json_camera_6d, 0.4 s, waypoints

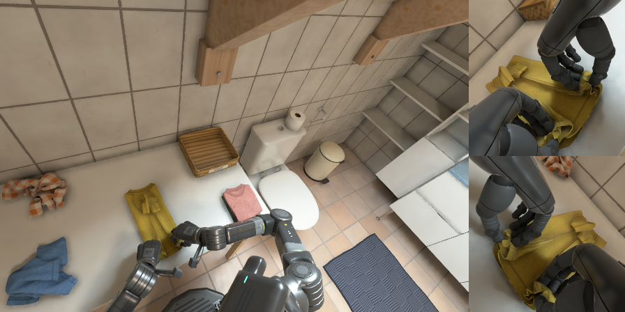R -219 350 937, -31 60 74, -84 -54 8, 11, tips 16 37 122, 21 62 124, 4 64 124, -12 62 122, -27 64 110. L -300 382 889, -19 55 81, 8 84 -54, 11, tips 16 -37 121, 21 -62 124, 5 -64 124, -13 -62 122, -27 -64 109. Base. Camera 994, 23 -60 -76
{"right": {"position": [-0.219, 0.350, 0.937], "rotation": [-0.447, 0.593, -0.669, -0.838, -0.540, 0.082], "gripper": 0.011, "thumb": [0.016, 0.037, 0.122], "index": [0.021, 0.062, 0.124], "middle": [0.004, 0.064, 0.124], "ring": [-0.012, 0.062, 0.122], "little": [-0.027, 0.064, 0.110]}, "left": {"position": [-0.300, 0.382, 0.889], "rotation": [0.978, 0.041, 0.202, 0.078, 0.835, -0.545], "gripper": 0.011, "thumb": [0.016, -0.037, 0.121], "index": [0.021, -0.062, 0.124], "middle": [0.005, -0.064, 0.124], "ring": [-0.013, -0.062, 0.122], "little": [-0.027, -0.064, 0.109]}, "base": [0.000, 0.000, 0.000]}

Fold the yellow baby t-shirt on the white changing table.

{"right": {"position": [-0.219, 0.349, 0.939], "rotation": [-0.446, 0.593, -0.670, -0.833, -0.548, 0.070], "gripper": 0.006, "thumb": [0.016, 0.039, 0.122], "index": [0.021, 0.060, 0.123], "middle": [0.004, 0.062, 0.124], "ring": [-0.012, 0.060, 0.122], "little": [-0.027, 0.062, 0.110]}, "left": {"position": [-0.301, 0.383, 0.889], "rotation": [0.979, 0.033, 0.202, 0.081, 0.844, -0.530], "gripper": 0.006, "thumb": [0.016, -0.039, 0.121], "index": [0.021, -0.059, 0.124], "middle": [0.005, -0.064, 0.124], "ring": [-0.013, -0.060, 0.122], "little": [-0.028, -0.062, 0.109]}, "base": [0.000, 0.000, 0.000]}
